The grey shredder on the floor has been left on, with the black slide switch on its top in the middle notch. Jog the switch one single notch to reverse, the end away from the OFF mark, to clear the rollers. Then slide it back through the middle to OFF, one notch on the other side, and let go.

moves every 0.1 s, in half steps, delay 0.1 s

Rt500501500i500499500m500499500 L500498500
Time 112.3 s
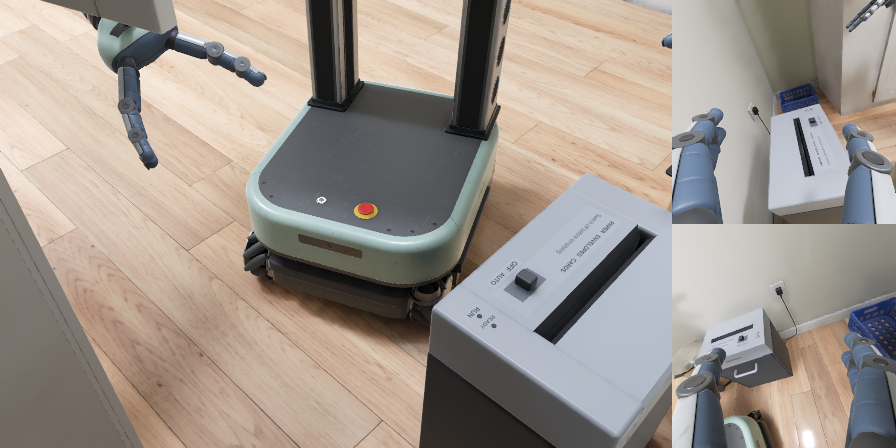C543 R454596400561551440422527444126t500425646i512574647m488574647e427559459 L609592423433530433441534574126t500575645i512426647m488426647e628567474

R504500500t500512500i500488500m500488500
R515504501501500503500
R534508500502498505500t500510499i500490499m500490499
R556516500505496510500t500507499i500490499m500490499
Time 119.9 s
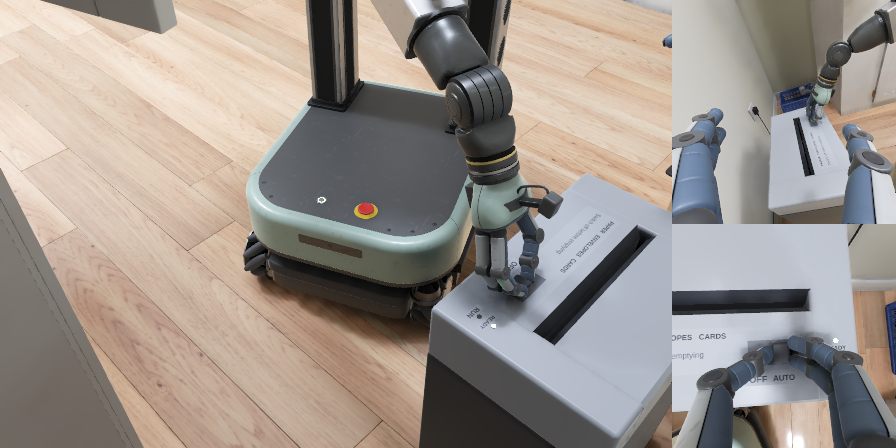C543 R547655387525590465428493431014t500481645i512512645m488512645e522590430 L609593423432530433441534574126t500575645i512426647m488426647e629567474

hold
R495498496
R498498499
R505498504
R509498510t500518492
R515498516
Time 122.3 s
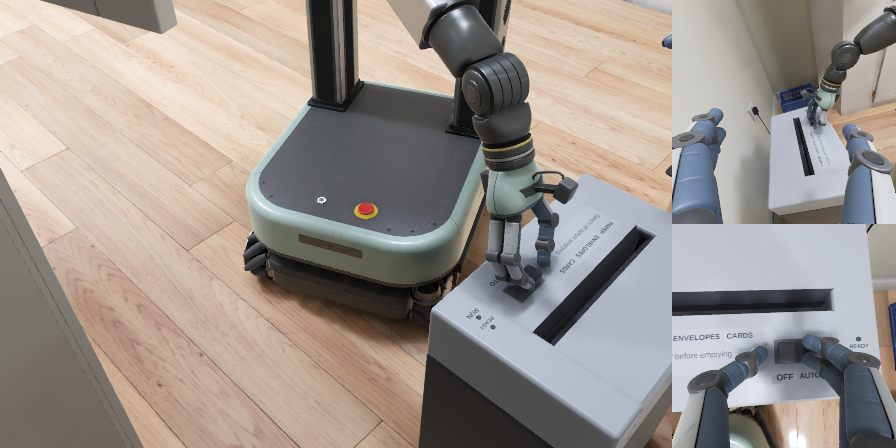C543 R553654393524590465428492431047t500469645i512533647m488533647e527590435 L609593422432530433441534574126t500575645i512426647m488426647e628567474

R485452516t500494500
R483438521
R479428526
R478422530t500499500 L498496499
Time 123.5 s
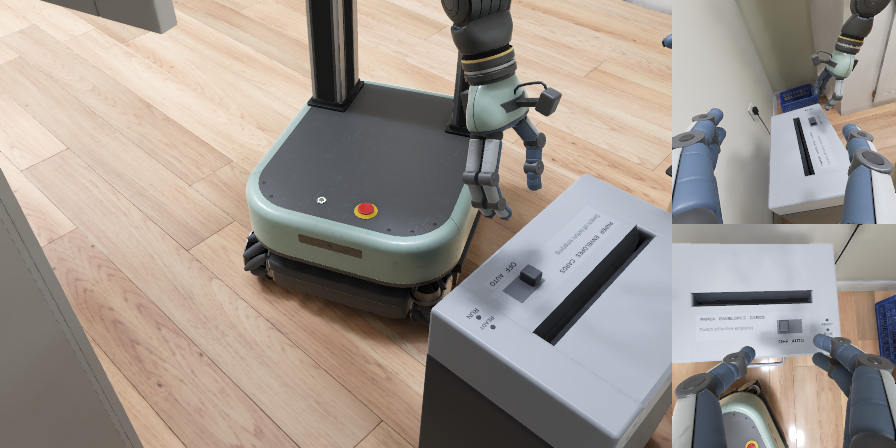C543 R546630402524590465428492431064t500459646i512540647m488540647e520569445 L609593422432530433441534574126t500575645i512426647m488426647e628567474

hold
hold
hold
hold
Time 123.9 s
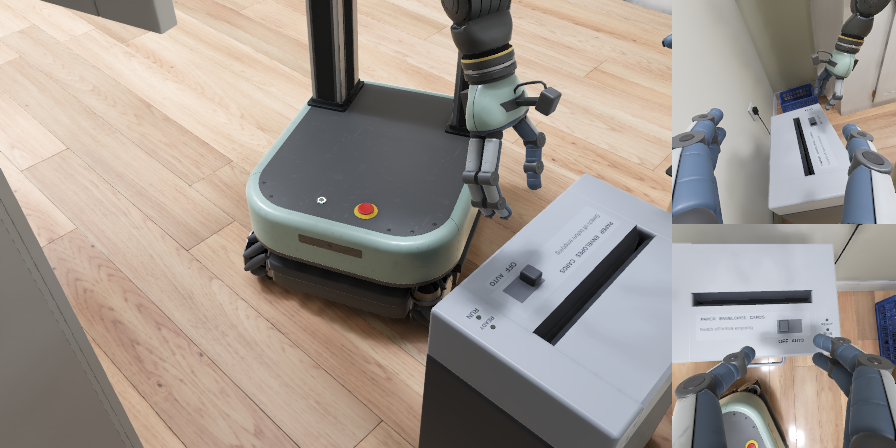C543 R546630402524590465428492431064t500459646i512540647m488540647e520569445 L609593422432530433441534574126t500575645i512426647m488426647e628567474

hold
hold
hold
hold
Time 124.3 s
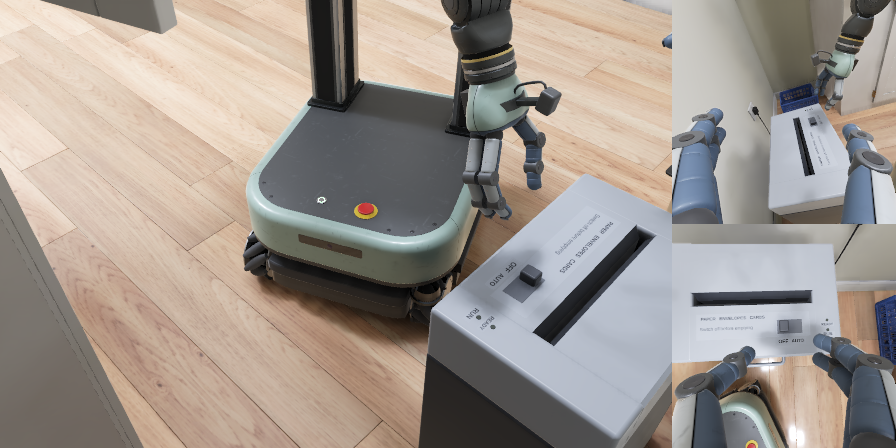C543 R546630402524590465428492431064t500459646i512540647m488540647e520569445 L609593422432530433441534574126t500575645i512426647m488426647e628567474

done
